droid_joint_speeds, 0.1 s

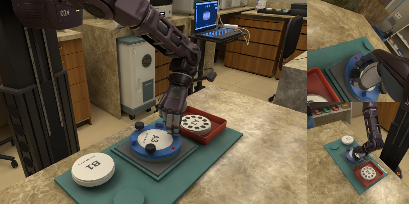R joints 88 9 -132 65 86 -82 150, 542 -143 66, -1 1 -100, -2 -100 -1, 17, tips 12 24 104, 19 54 106, 5 53 105, -9 36 47, -18 35 43. Torso joints 783. Base. Camera 699 -678 427, -34 82 -45, 92 39 0

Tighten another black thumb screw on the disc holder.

[0.00, 0.00, 0.00, 0.00, 0.00, 0.00, 0.00, 0.95, -0.029, -0.060, 0.009, 0.002, 0.039, 0.009, 0.000, 0.000, 0.000, 0.000, 0.000, 0.000, 0.000, 0.000, 0.000, 0.000, 0.000, 0.000, 0.00]
